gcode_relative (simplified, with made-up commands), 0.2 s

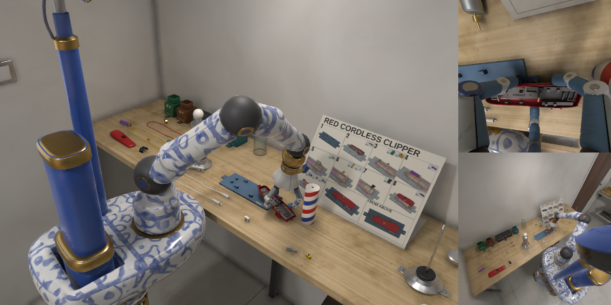R 453 -134 27, -2 20 -98, -52 -84 -16, 63, tips 0 -37 139, 35 19 141, -36 21 142. Base. Camera -380 -848 872, 56 65 -52, 77 -64 1

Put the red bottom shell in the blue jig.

G91 G1 X0.1 Y0.0 Z0.7 A0.0 B0.0 C0.0 S44.8
M100 (thumb) 0.0 2.9 0.0
M100 (index) -6.9 -3.7 -2.6
M100 (middle) 7.2 -3.8 -2.4
